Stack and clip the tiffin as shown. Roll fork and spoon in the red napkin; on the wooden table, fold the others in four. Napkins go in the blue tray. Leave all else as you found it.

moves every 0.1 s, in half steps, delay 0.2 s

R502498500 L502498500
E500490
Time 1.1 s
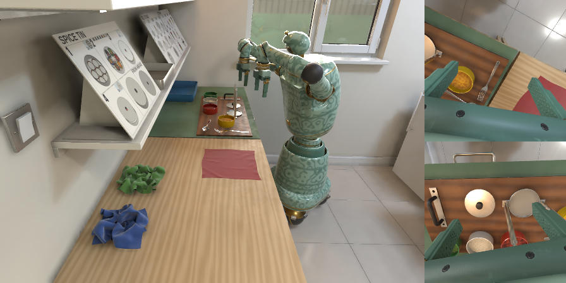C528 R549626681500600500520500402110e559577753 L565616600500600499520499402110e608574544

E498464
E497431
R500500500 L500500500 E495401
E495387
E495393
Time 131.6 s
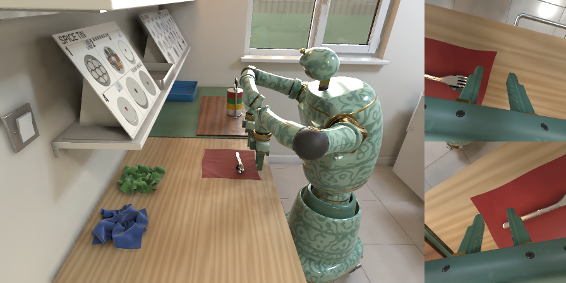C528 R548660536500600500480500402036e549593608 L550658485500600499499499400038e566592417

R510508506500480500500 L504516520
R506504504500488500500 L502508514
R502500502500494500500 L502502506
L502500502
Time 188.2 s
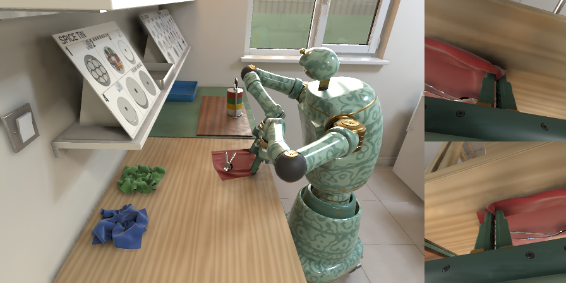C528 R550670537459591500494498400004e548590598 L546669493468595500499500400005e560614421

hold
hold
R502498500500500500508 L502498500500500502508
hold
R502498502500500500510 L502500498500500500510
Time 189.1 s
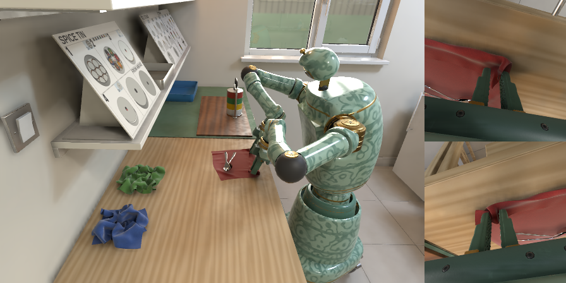C528 R551671537459591500495498400008e548590598 L546669492467594500499500400008e560614420

R506498504500500498500 L506498494
R508496506500500496521 L508496494500500496507
R512496506500500494500 L510496494500500494500
R512494506500500492526 L508494494500500494504
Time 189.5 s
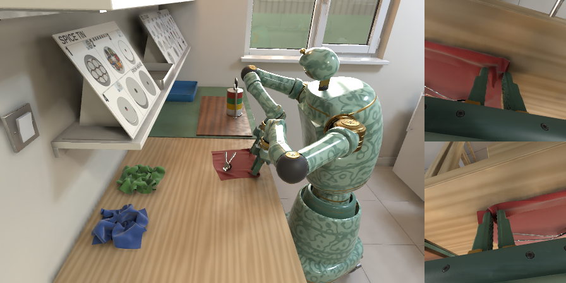C528 R552670538461592500495498400008e548590599 L547669491469595500499500400029e561614419

R508488504498504490500 L506488492500500494500
R504480504498508488500 L504480492500500492500
R500470502496512484500 L502472492500500490500
R496464500496514482504 L498464490500500488500
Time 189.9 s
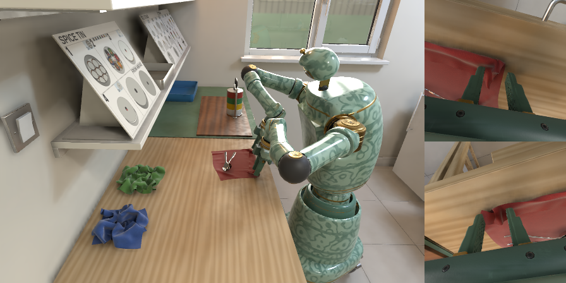C528 R553668539466594500492498400034e549589602 L548667490473596500499500400033e563612418

R494460500496516482500 L496460490500500488500
R492458500496518482503 L494460488500500488500
R486462498496522482500 L490464486500500488500
R476468496496524486503 L484468484500500490500
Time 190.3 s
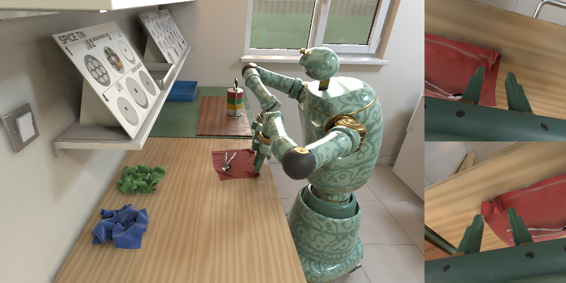C528 R552661539478598501482496402042e551588608 L547660488481598501499501400033e564606416

R466476495496526490500 L474476482498500490500
R458482495496528492504 L468482483498500492500
R454486495496530492500 L466486481500500494500
R452486493498530494503 L466486479500500494500
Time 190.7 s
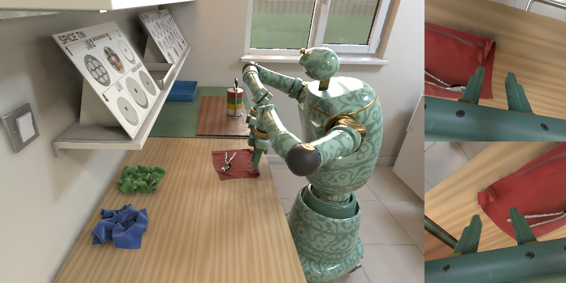C528 R546655538488599501464496407049e551588609 L543654484489599500499500400033e566603414

R454484491498528494500 L466486479500500494500
R452484491498530494504 L464486479500500494500
R452486493496530494500 L464486481500500494500
R454488493498528494503 L464486481500500494500
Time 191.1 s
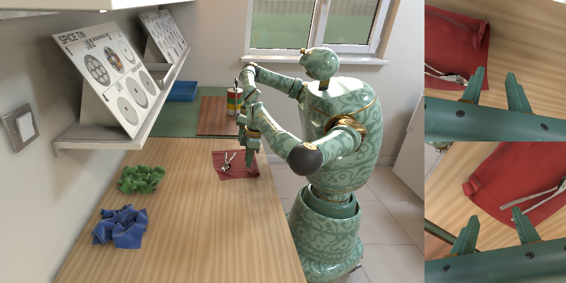C528 R534651536494600501442498419055e550588606 L535651479494600500499500400033e567603414

R456486493498528496500 L466488481500500494500
R462488493498524496500 L472488483e494504506
R472490495498518498500 L480490488498500498500
R482494496498512498500 L488494492498500498500
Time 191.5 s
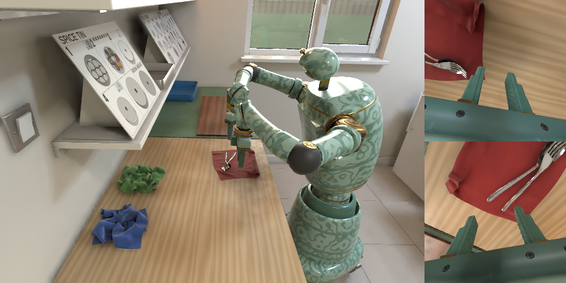C528 R526649535498600501428499431058e549589602 L528649476499600501499501400033e566602414

hold
R500498500
hold
hold
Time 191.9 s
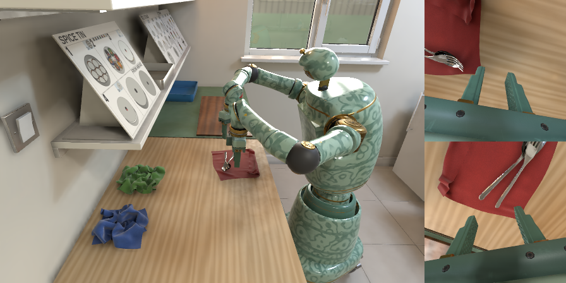C528 R522649534500600500423500436058e549589601 L526648474500600500499500400033e565602415

R500502498500504502500 L500500500
R500504494500510502500
R500508488500516500500
R500510486500524500500
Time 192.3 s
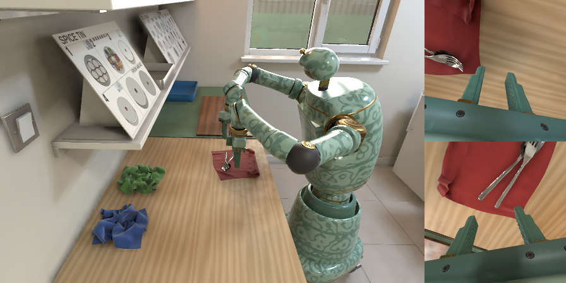C528 R522649534499600500421499439058e549589601 L525648474500600500499500400033e565602415

R498514482500530500500
R498516478500534500497
R498518476500536500500
R498516478500536500500
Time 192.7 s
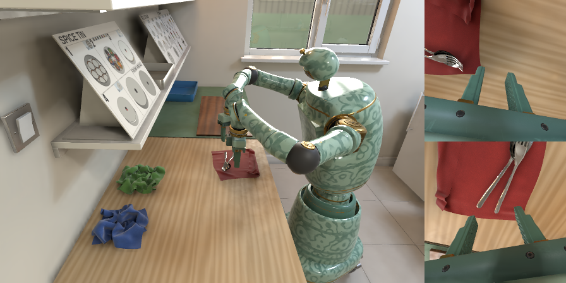C528 R522652530500600500410500456055e548592597 L525648474500600500499500400033e565602415

R500518478500536500500
R498518478498538502497
R498518478498538502500
R498516478500536500500
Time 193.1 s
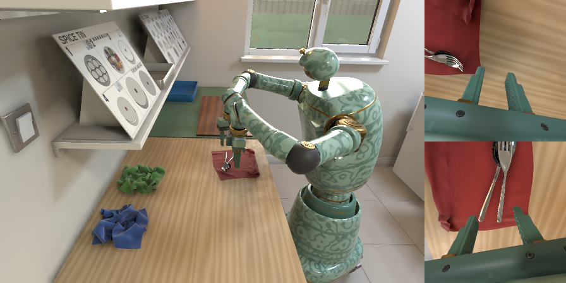C528 R521656525500600500402500483052e546595592 L525648474500600500499500400033e565602415

R498516478500534500500
R500520480500532500500
R500524484500526502500
R500528490500518502497
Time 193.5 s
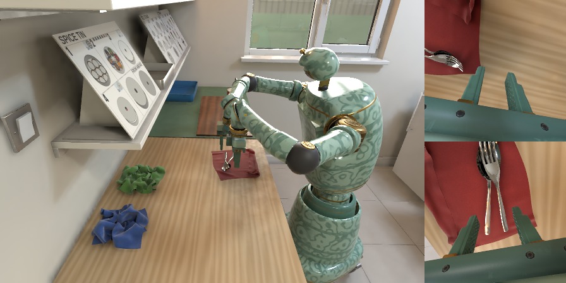C528 R521661520500600500401500511052e546599588 L525648474500600500499500400033e565602415

R500534494500510500500
R500536498500506500500
R500534498
R500530500
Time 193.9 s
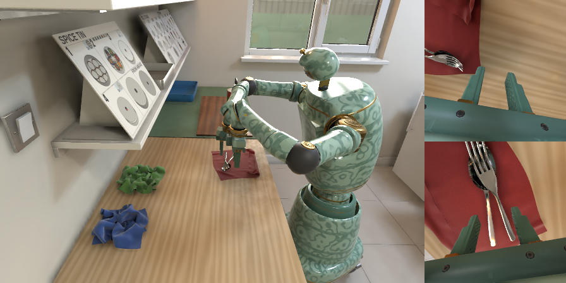C528 R520668519500600501402500518049e545603586 L525648474500600500499500400033e565602415

R500522500
R500514500
hold
R502500500
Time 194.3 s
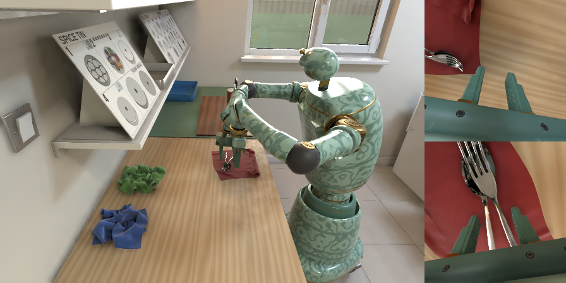C528 R520672518500600500402500518049e545606586 L525648474500600500499500400033e565602415

hold
hold
R502498502500500500494
hold
hold
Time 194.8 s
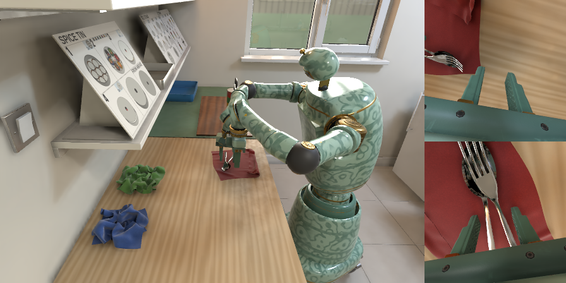C528 R520673519500600500402500518049e545607586 L525648474500600500499500400033e565603415

hold
hold
hold
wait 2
R500500500500500500493
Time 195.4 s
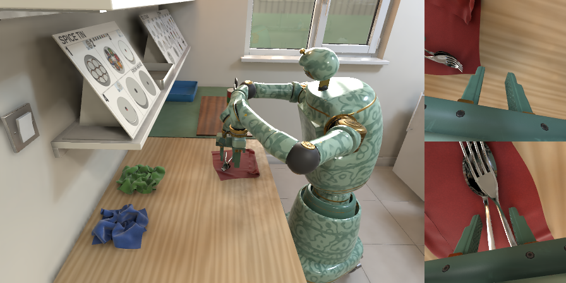C528 R520672519500600500402500518043e545606586 L525648474500600500499500400033e565603415

Re500510502
hold
hold
R502498500
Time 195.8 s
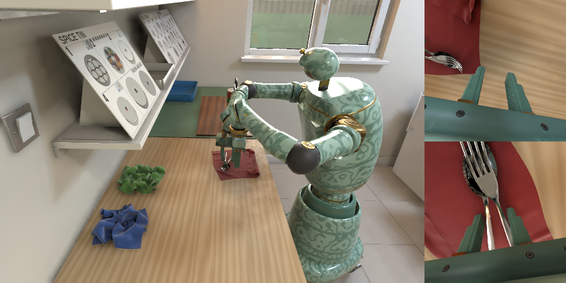C528 R520673519500600500402500518036e545608586 L525648474500600500499500400033e565602415

R502498500500500500493
hold
hold
hold
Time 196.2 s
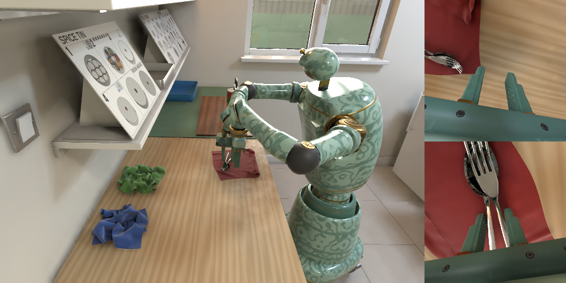C528 R520673519500600500402500518029e545608586 L525648474500600500499500400033e565602415

R502498500500500500493
hold
hold
hold
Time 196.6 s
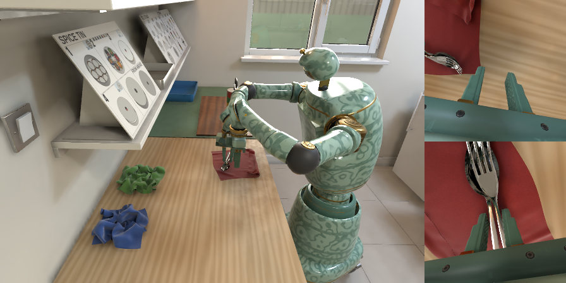C528 R520673519500600500402500518022e545608586 L525648474500600500499500400033e565602415

R500500500500500500493
hold
hold
hold
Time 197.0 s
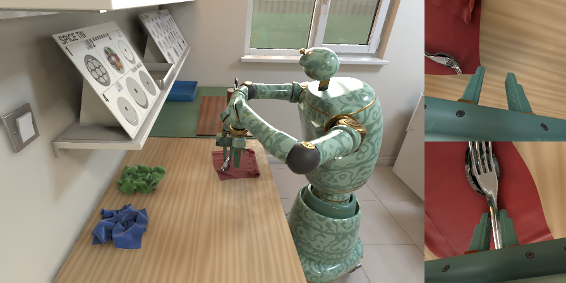C528 R520673519500600500402500518015e545608586 L525648474500600500499500400033e565602415

R502498500498500502485
hold
R500498500500500500500
hold
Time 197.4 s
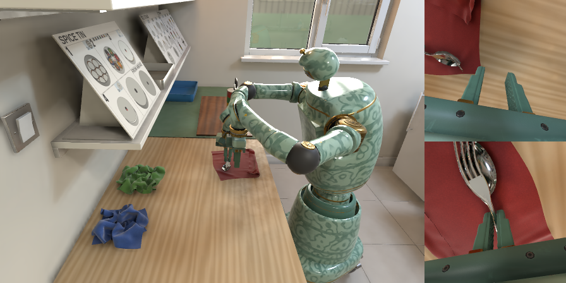C528 R520673519499600500402499518006e545608586 L525648474500600500499500400033e565602415

hold
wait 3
R502496500
R502494500
R504490500500496500500
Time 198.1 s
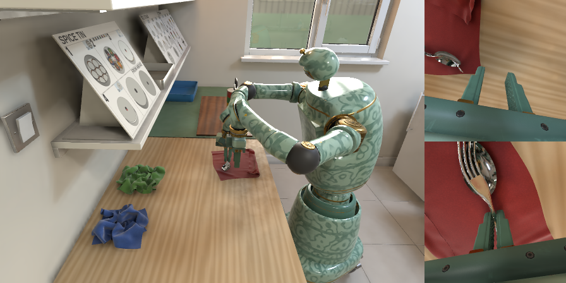C528 R520673519500600500402500518006e545608586 L525648474500600500499500400033e565602415

R508488500500492500500
R512488500500486500500
R518490498500480500500
R520494498500476500500
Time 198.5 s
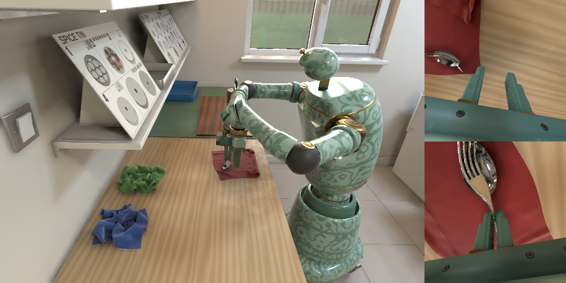C528 R521671518500600500401500514006e545606586 L525648474500600500499500400033e565602415

R522498498500474500500
R520502498500478500500
R516506498500484500500
R510508498500490500500
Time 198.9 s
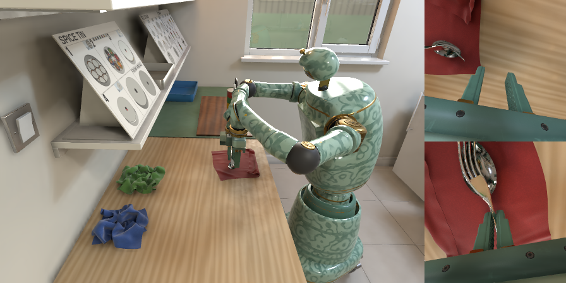C528 R525670518500600500400500497006e545605587 L525648474500600500499500400033e565602415

R504508500
R502506500
R502504500
hold
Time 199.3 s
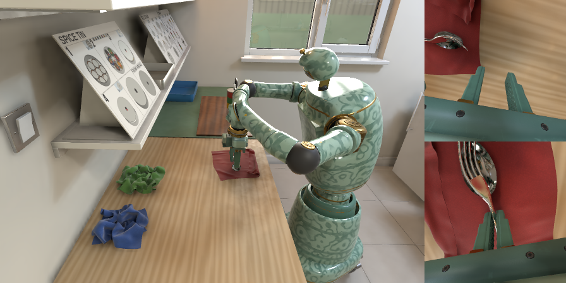C528 R527672518500600500400500491006e545606587 L525648474500600500499500400033e565602415

hold
R500500500500498500510
R500500500500498500504
R502500500500500500500
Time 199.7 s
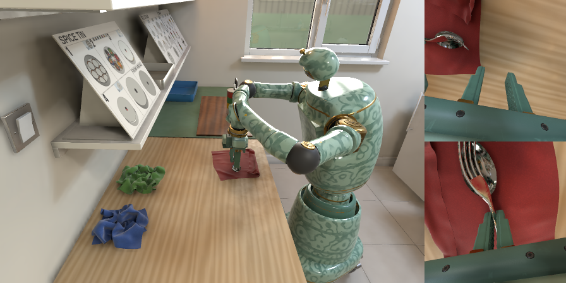C528 R527673518500600500400500490006e545606587 L525648474500600500499500400033e565602415

hold
hold
R500498502
R500498502500500500504
